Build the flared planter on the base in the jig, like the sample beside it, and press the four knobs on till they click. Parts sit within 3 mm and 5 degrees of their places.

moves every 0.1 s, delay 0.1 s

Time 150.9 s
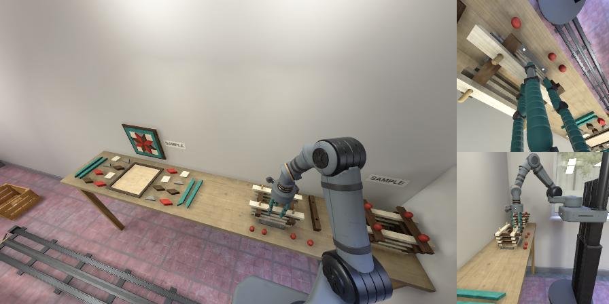C540 R561685356500600500473500404052e568563324

R500488500
R503475501500498500506
R508461502500494500500
R519459504499487500500
R532468506499479500500
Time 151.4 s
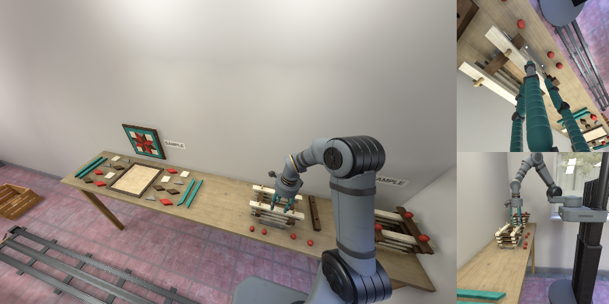C540 R564672357500600501479501402058e570558317

R542481508499472500500
R549492510500467500500
R551502510500466500500
R551510510500465500500
R550516510500465500500
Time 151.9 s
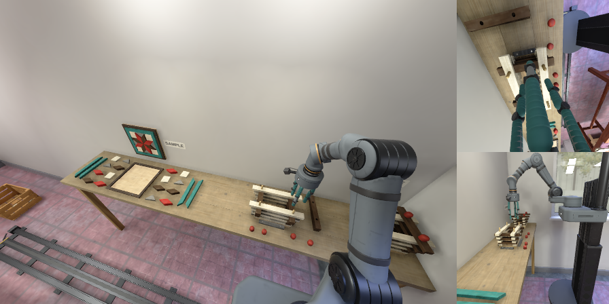C540 R588666362499600500535500406058e582557314

R550521510500465499500
R550526510501465499494
R550531510501465500500
R547535509501468500500
R542539508501471499500
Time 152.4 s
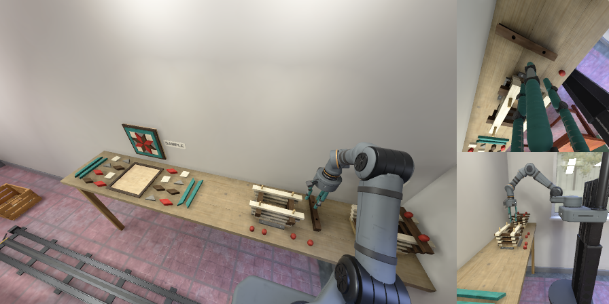C540 R615680367499600499585500447052e599570322

R532538507501477499506
R521534505501484499500
R511526503501491499500
R505517501
R501509501501499499500
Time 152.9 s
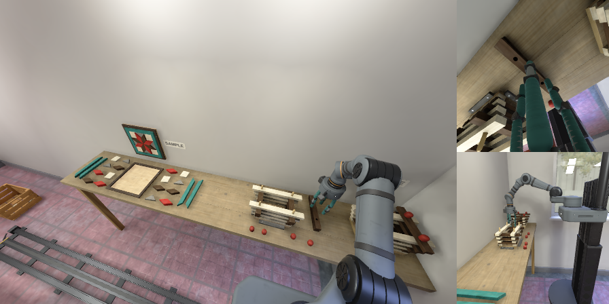C540 R628698370500600499597500476058e610586329

hold
hold
R500500500
hold
R500503500
R500507500
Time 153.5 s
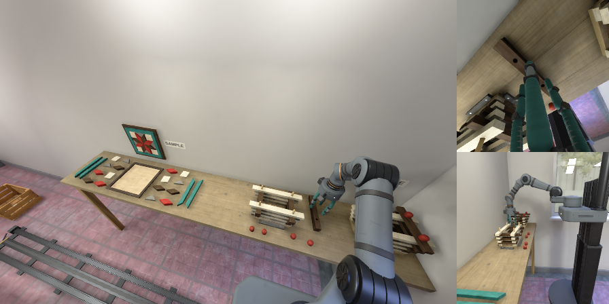C540 R628699370500600500597500477058e610588329

R500513500e502510500
R499517500
R499516500
R500511501
R500507500500500500460
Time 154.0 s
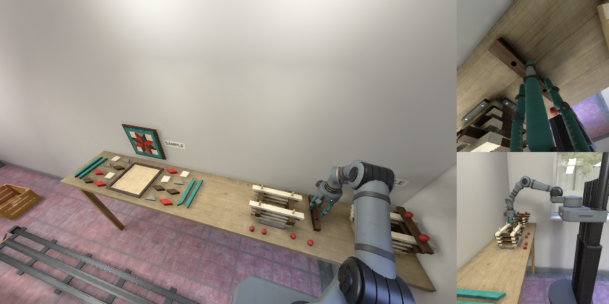C540 R628706370500600500597500477058e611593331

R500504499500500500460
R500502500500500500460
R500501500500500500460
R500500500500500500460
R500500500500500500490
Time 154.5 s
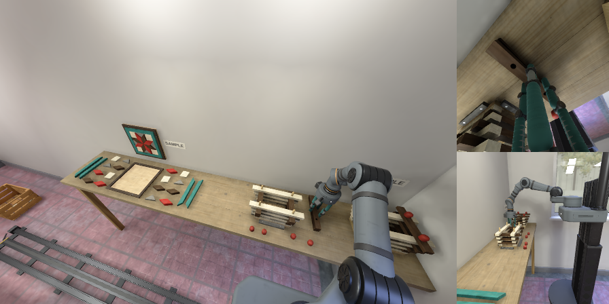C540 R628708370500600500597500477042e611594331

R500500500500500500490
R500500500500500500490
hold
hold
hold
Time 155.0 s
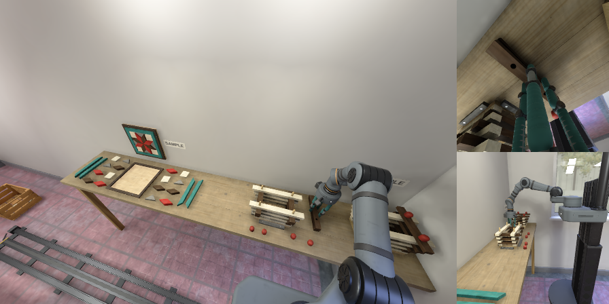C540 R628708370500600500597500477040e611594331

R500492500
R500483500
R496470500
R491460501
R484456501
